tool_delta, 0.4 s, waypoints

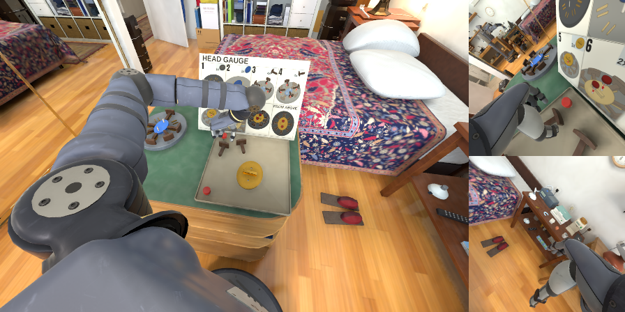R 476 260 163, 0 100 0, 97 0 23, 96, tips 15 -12 123, 21 106 124, 4 106 125, -13 107 122, -28 104 102. L -43 492 504, -1 100 0, 95 1 -30, 32, tips 15 -14 125, 15 -80 126, 6 -44 74, -10 -40 66, -21 -39 60. Base. Camera 554, 0 77 64, 100 0 0

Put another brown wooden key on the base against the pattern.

R500500500 L500501535499500501500t500500500i500500500m499500499r499500500l500500500 B500500500
